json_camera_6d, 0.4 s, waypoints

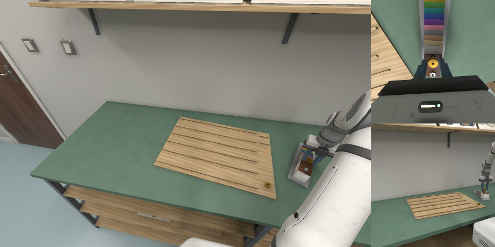R 568 167 730, 0 76 65, 84 35 -40, 33. Base. Camera 698, 0 -76 -65
{"arm": {"position": [0.568, 0.167, 0.730], "rotation": [0.536, -0.553, 0.638, 0.844, 0.351, -0.404], "gripper": 0.033}, "base": [0.000, 0.000, 0.000]}

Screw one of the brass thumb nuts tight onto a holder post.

{"arm": {"position": [0.568, 0.166, 0.731], "rotation": [-0.343, -0.614, 0.711, 0.939, -0.226, 0.258], "gripper": 0.033}, "base": [0.000, 0.000, 0.000]}
